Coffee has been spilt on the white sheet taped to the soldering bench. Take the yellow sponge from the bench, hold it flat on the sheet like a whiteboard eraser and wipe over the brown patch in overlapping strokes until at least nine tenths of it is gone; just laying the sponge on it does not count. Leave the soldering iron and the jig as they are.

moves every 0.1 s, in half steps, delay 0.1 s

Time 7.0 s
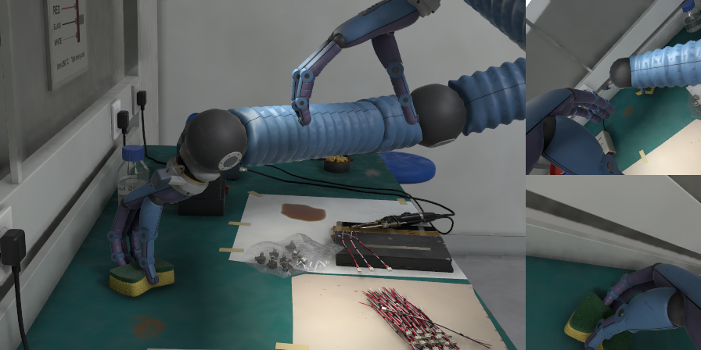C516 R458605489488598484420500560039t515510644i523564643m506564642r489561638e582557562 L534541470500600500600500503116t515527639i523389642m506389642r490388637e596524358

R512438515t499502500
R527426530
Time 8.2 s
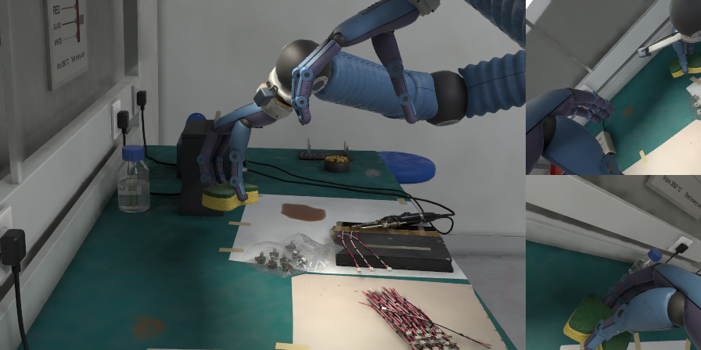C516 R491584526488598483416499554041t516509644i523564643m506564642r489560638e597557611 L534541470500600500600500503116t515527639i523389642m506389642r490388637e596524358

R570500583m500499500e562500585
R572500582500496500500
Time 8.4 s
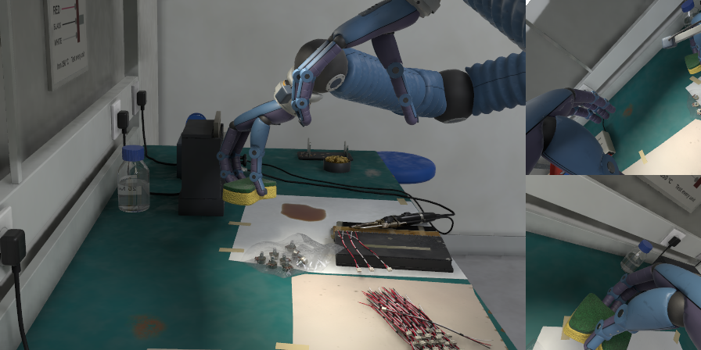C516 R498585535488598482415500553041t516509644i523564643m506564642r489560638e604558621 L534541470500600500600500503116t515527639i523389642m506389642r490388637e596524358

R574500582500494500500
R573506580499494498500
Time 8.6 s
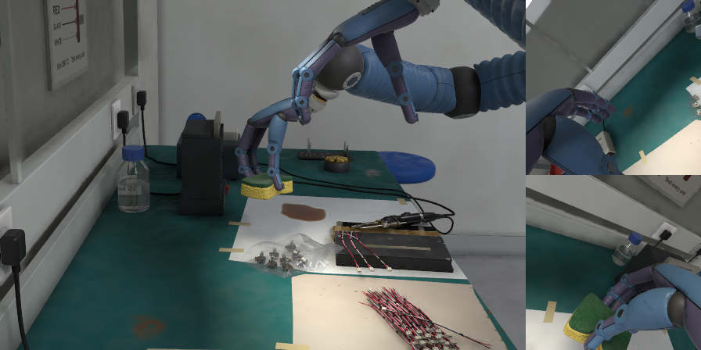C516 R506585544488598482414499552041t516509644i523564643m506564643r489560638e612557631 L534541470500600500600500503116t515527639i523389642m506389642r490388637e596524358

R571510578501494498500
R568522575e577486570
